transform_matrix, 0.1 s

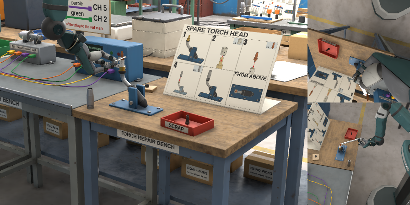R 451 -283 200, 78 -62 -7, 2 14 -99, 0, tips 14 38 122, 18 47 124, 6 45 63. Base. Camera -998 -1064 582, 87 38 -30, 40 -92 1
matrix: -0.629 0.015 0.777 0.451 -0.769 0.137 -0.625 -0.283 -0.116 -0.990 -0.074 0.200; gripper: 0.000; thumb: 0.014 0.038 0.122; index: 0.018 0.047 0.124; middle: 0.006 0.045 0.063
base: 0.000 0.000 0.000

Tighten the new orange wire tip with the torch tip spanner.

matrix: -0.626 0.016 0.780 0.451 -0.771 0.137 -0.622 -0.278 -0.117 -0.990 -0.074 0.200; thumb: 0.023 0.065 0.109; index: 0.023 0.019 0.106
